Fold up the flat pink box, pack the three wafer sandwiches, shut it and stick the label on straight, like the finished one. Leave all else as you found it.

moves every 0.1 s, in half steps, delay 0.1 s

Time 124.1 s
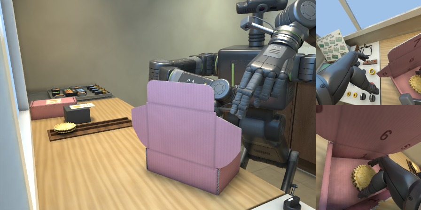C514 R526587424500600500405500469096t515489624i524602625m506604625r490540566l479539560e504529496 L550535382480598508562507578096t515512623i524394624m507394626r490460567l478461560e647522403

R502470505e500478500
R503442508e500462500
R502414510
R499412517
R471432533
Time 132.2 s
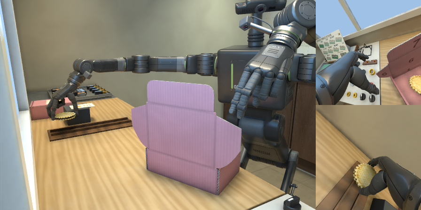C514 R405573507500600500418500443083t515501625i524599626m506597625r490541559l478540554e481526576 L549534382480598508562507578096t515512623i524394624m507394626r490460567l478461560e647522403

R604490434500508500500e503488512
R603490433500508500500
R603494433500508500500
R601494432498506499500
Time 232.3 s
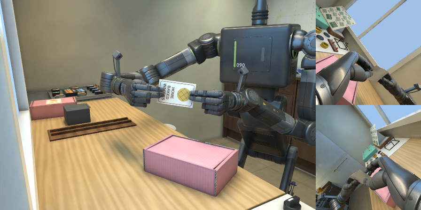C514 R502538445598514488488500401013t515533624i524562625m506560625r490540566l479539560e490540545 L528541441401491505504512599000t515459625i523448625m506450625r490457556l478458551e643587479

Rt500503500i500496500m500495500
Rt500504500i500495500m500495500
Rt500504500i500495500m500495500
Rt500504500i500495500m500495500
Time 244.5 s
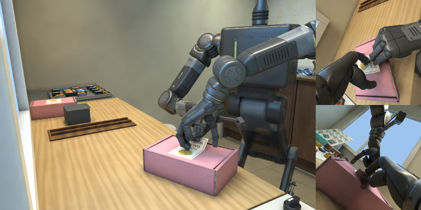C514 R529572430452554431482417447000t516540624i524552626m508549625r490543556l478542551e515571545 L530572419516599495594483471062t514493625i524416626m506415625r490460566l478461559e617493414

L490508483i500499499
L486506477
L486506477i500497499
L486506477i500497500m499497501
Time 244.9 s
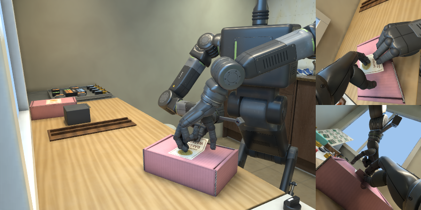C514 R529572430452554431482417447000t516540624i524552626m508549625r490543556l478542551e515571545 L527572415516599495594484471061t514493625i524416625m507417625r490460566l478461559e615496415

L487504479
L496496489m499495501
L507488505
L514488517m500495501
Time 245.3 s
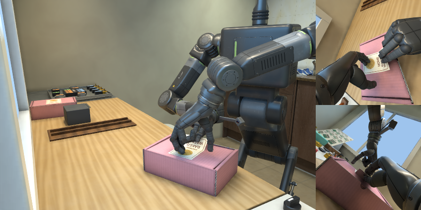C514 R528572430452554431482417447000t516540624i524552626m508549625r490543556l478542551e515571545 L526572413516599495594483471064t514493625i524413625m506414625r490460566l478461559e614496415

L518494523i500501500m500499500
L514504517m500501500
R501498503 L508512508m500502500
L501514503
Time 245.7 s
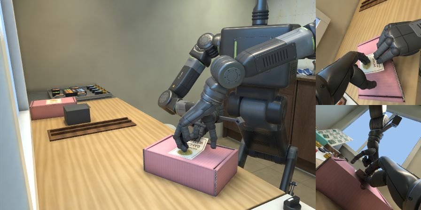C514 R529572430452554431482417447000t516540624i524552626m508549625r490543556l478542551e515571545 L528572416516599495594483471064t514493625i524414625m506413625r490460566l478461559e616494414

L501518503
hold
Li500498501
Lm501499500
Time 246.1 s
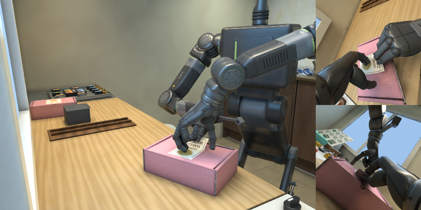C514 R529572430452554431482417447000t516540624i524552626m508549625r490543556l478542551e515571545 L528572416514599495595485471061t514493625i524417625m506416625r490460566l478461559e616495414

Li500497501m501498501
Li500496501
R500496500502502496500t498511496i499495498m498495498
R498492499503504493500t500501500i500500501m500499500 Li499495500
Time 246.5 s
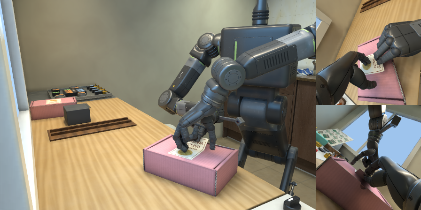C514 R529572430452555431481417447000t516540624i524552626m508549625r490543556l478542551e515571545 L528572416514599495595485471061t514493625i524417626m507416625r490460566l478461559e616495414

R496490498502506490500t500499500i500501500m500501500 Li499494500m500497500
R497488497502506490500t500499500i500502500m501502500
R497490497503508488500t499498499i500503499m500502499 Li499494500
R497488497503508488500t499498499i500504500m500503499 Li499493500
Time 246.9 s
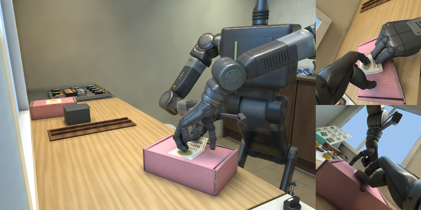C514 R528570430453559435473420446001t517536625i524554626m508551626r490543556l478542551e517571542 L528572416514599495595485471062t514493625i524416626m506415625r490460566l478461559e616495414

R496488498503508488500t499493499i500509500m500512499r500499504l500499503
R494486498505508489500t499489499i500510500m500514500
R494488498512508483500t498495499i500504500m499507500r500498507l501497504e501494477 Li500493500
R496488498520508478500t497494499i500505500m499505501r500499504l501499504e498490469 Li500492500
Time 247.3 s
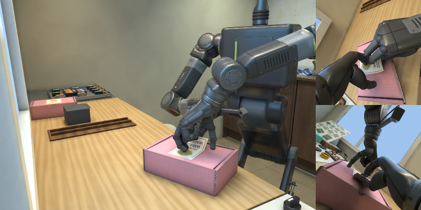C514 R527569429455566440463425445023t517525624i524563625m508563625r490541560l478540554e518571539 L528572416514599496595485471062t514493625i523416625m506414625r490460566l478461559e616495414

R497490501525506476500t497495499i500504500m499504500r500500503
R502488505525504478500t496495499r500500502l500500503 Lm500498501
R504488511521502481500r500500502
R510488513517500486500m499501500r500500502l500500502 Li499492499
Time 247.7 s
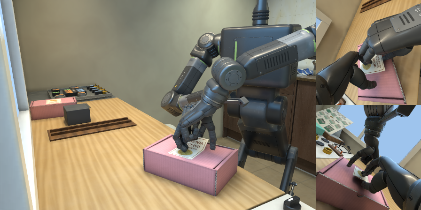C514 R527569429464581453451441436031t515521624i524567625m507567625r490541564l478539558e518570533 L528572416514599496594485471063t514493625i524415626m507415625r490460566l478461559e616495414

R513488516514500488500t498494500i500505500m499505501r500500502 Li499492499
R516486518510500491500 Lm500497501
R516486520509500495500t500497500m500504500r500499501 Li499495500
R513490516509498495500t502503501 Li499496500m499496501
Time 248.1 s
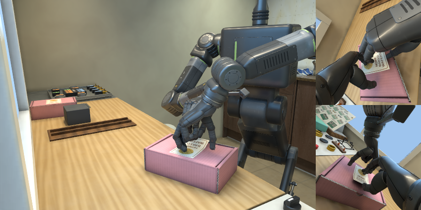C514 R530567433469586459448449432040t513516624i524571625m506572626r490541566l478539559e519569531 L528572417514599495594485471065t514493625i524411625m507415625r490460566l478461559e616495414

R508492512t502505501 Li499497500
R504496506503500497500 Li499498500
hold
Li499499501m500497502
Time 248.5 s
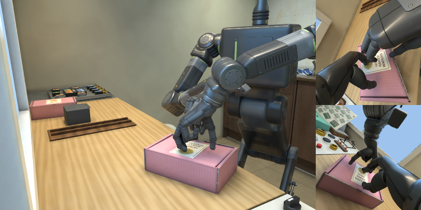C514 R531566434471587461448452430036t515521625i524572625m506572625r490540566l478539559e519569531 L528572417514599495594485471065t514493625i523411625m506415625r490460566l478461559e616495414

Li499500501
hold
Li499500500
R498500499 Lm500496501
R496502498 Li500501500m500495501
hold
Li500502500
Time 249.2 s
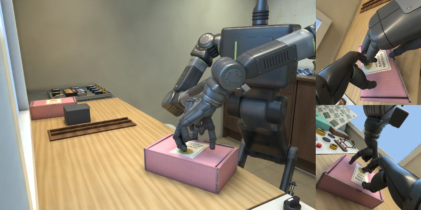C514 R531566434471588461447452430036t515521625i524572625m506572625r490540566l478539559e519569531 L528572417514599495595485471064t514493625i524412626m507416625r490460566l478461559e616495414

hold
Lm499494501
R496498500t500498500i499502500m500502500 Li499503500
R471496507e480492516 L505514498499498493500
R441494516497502501500i500502500e464486534 L505512498499496493500
R421492523e454482546 L504508500498494495500i500504501m499494501
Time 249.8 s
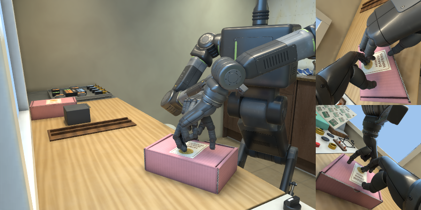C514 R526566435470587461447451430039t515519625i523574625m506574625r490540566l478539559e516568534 L528572417515599495595484472063t514493625i523414625m507415625r490460566l478461559e616495414

R416494523497502501500e458482547 Li500503500m499494501
R428502515 L503506499500496496500
R443512506499502502500
R464522498 Li501500500
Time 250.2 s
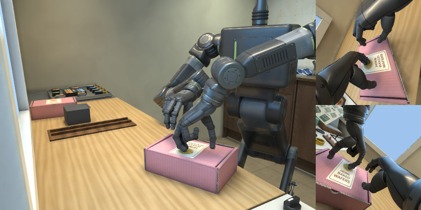C514 R511566439470587460447450432040t515519625i524574625m506574625r490540566l478539559e509565542 L528572417516599495595484474062t514493625i523417625m506414625r490460566l478461559e616494414

R483528495 Li501498500
R495528496 L496506500
R501520498 L487506501m500495501
R502510501 L474506504
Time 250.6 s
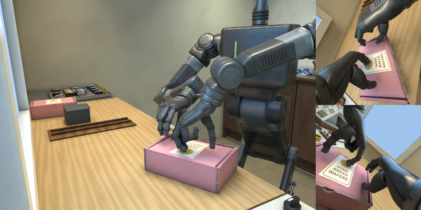C514 R509571438469586460447450432039t514520624i524574625m506574625r490540566l478539559e509566544 L527572417516599495595484475063t514493625i524415625m506415625r490460566l478461559e614494415

R500510500 L467506510m500495501
Rt501498500 L483506523
L509506534
Rt501496500 L527506544m501494501
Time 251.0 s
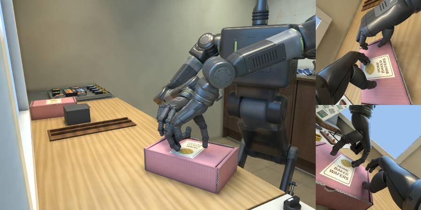C514 R509571438469587460447450432037t515522624i524574625m506574625r490540566l478539559e510566544 L524572420516599495595483475064t514493625i524415625m505413625r490460566l478461559e611494417

Rt501495501 L534508547
L538508549m501497501
Rt501494501 L538508549m501499501
L536508544m502500501e505460509
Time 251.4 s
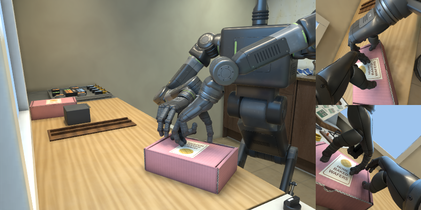C514 R508571438469587460447450432037t515522624i524574625m506574625r490540566l478539559e510566544 L530572429515599495595484475065t514493625i524415625m505410625r490460566l478461559e615488416

Rt501493501 L538506534m502501501e497446518
L541506511m502502501e507460509
Rt501492501 L544506488e524482495
L546506474m501503501
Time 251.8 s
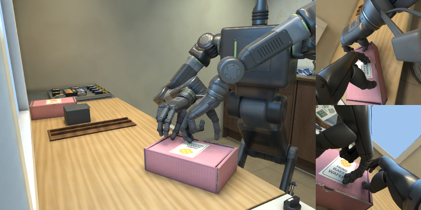C514 R508571438469586460447450432037t516522624i524574625m506574625r490540566l478539559e510566544 L536572432515599495595484475065t514493625i524415625m507411626r490460566l478461559e617480418

Rt500491502 L546506468m500504501
Rt499491502 L528506464m499504501
L508506460m499504500
R503508499t500490501 L487506455m498503500
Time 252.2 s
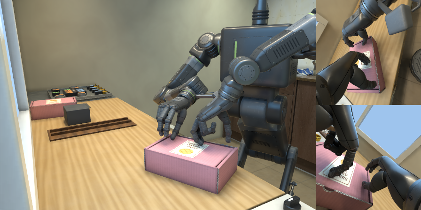C514 R508571438469586460447450432037t515522625i524574625m506574625r490540566l478539559e510566544 L542572426516599495595484474063t514493625i524415625m508415626r490460566l478461559e623481415

L476504450
Rt500489500 L468502452
Rt500489500 L468502452m499497500
Rt500488500 L468504452i499499500
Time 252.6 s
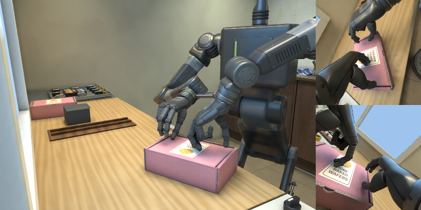C514 R508571438469586460447450432038t515521624i524574625m506574625r490540566l478539559e510566544 L536572417516599496595483474061t514493625i524415625m506418625r490460566l478461559e621488414

R502506501 L469500454m499496500
R502496501 L482480466m500496501
R502482501t501485501i500502500m500502500 L496458483t501502499i499495500m500492501
R500466504t501480500i500508500m500508500 L516448494t501508499i500491500m500488500
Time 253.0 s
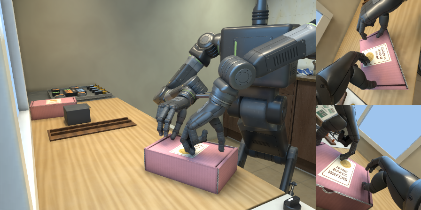C514 R508570437469587461447450432045t515515625i524574625m506575625r490540566l478539559e509566544 L532569410517598496595483474065t515493625i523414625m506413626r490460566l478461559e619490414

R496454509t501478498i500513500m500513500 L534458502t500513500i500487500m500487500
R487458516t500489499i500517500m500516500e478480501 L546470500t500516499i500488500m500485499
R479472519t499493500i500517500m500517500 L548476499t500512499i500491500
R472484521t499493500i500517499m500518500 L549480497i500493499
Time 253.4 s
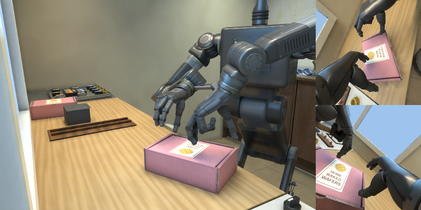C514 R506563440469587461447450432083t515495624i524593626m506592625r490540566l478539559e506563544 L540562410517598495595483475096t515509624i523398625m506396625r490460566l478461559e627484413

R472484521t500492499i500513499m500514500 L547480496
R471484522t500495499 L549480497
R471484522 L548480499
R473486523 L548480499
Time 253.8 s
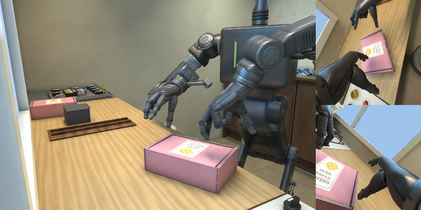C514 R500560444469587461447450432096t515488623i524605625m506606625r490540566l478539559e503560549 L549559409517598495595483475096t515512623i523394624m506394625r490460566l478461559e636481411

R473484523 L548480499
R473484521 L548480499
R471484522 L546480498
R473486521 L530486500
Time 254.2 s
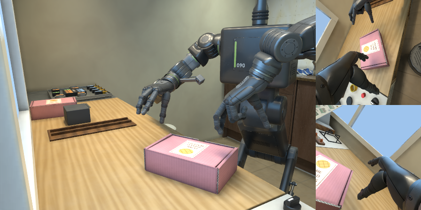C514 R494557448469587461447450432096t515488623i524604625m506606625r490540566l478539559e500558554 L559555408517598495595483475096t515512623i523394624m506394625r490460566l478461559e646478411

R474486519 L514492502
R484490513
L500498500
hold
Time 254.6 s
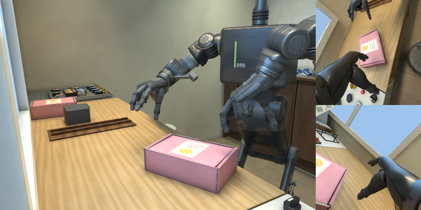C514 R490556450469587461447450432096t515488623i524604625m506606625r490540566l478539559e498556557 L560554408517598495595482475096t515512623i523394624m506394625r490460566l478461559e647478411

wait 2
L501498503
hold
R503498503
hold
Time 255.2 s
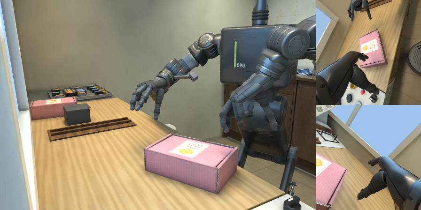C514 R491556450469587461447450432096t515488623i524604625m506606625r490540566l478539559e498556557 L560554408517598495595482475096t515512623i523394624m506394625r490460566l478461559e647478411

R503498503
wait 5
R499496502
R498496504
hold
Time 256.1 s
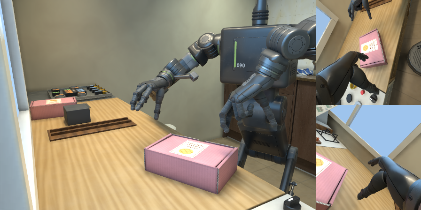C514 R491556451469587461447450432096t515488623i524604625m506606625r490540566l478539559e498556557 L560554408517598495595482475096t515512623i523394624m506394625r490460566l478461559e647478411

hold
hold
hold
hold
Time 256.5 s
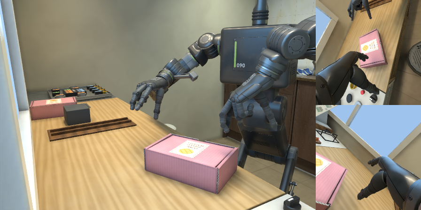C514 R490556451469587461447450432096t515488623i524604625m506606625r490540566l478539559e498556557 L560554408517598495595482475096t515512623i523394624m506394625r490460566l478461559e647478411

hold
hold
hold
hold
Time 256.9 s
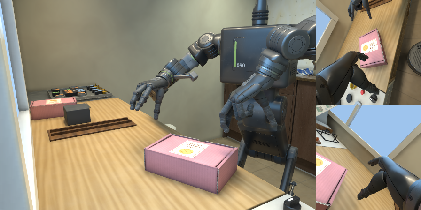C514 R490556451469587461447450432096t515488623i524604625m506606625r490540566l478539559e498556557 L560554408517598495595482475096t515512623i523394624m506394625r490460566l478461559e647478411

hold
hold
hold
hold
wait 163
done
